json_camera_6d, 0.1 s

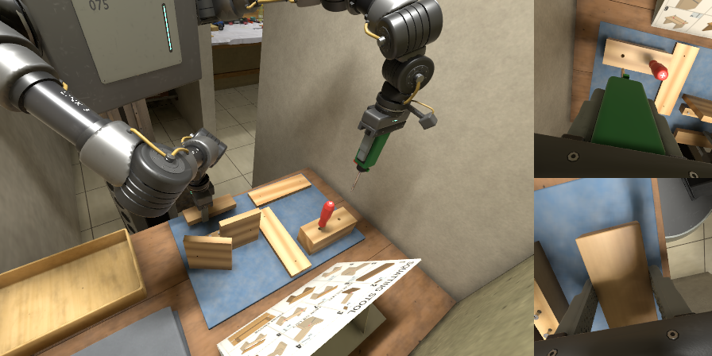R -221 113 835, -9 73 67, -52 -61 59, 55. L 265 -65 641, -8 73 68, -86 30 -42, 42. Base. Camera 723, 9 -73 -68
{"right": {"position": [-0.221, 0.113, 0.835], "rotation": [-0.849, 0.295, -0.439, -0.520, -0.614, 0.593], "gripper": 0.055}, "left": {"position": [0.265, -0.065, 0.641], "rotation": [0.511, 0.613, -0.602, -0.856, 0.296, -0.425], "gripper": 0.042}, "base": [0.000, 0.000, 0.000]}

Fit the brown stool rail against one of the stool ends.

{"right": {"position": [-0.233, 0.096, 0.812], "rotation": [-0.784, 0.363, -0.503, -0.613, -0.577, 0.540], "gripper": 0.045}, "left": {"position": [0.265, -0.066, 0.640], "rotation": [0.511, 0.613, -0.603, -0.856, 0.296, -0.425], "gripper": 0.032}, "base": [0.000, 0.000, 0.000]}
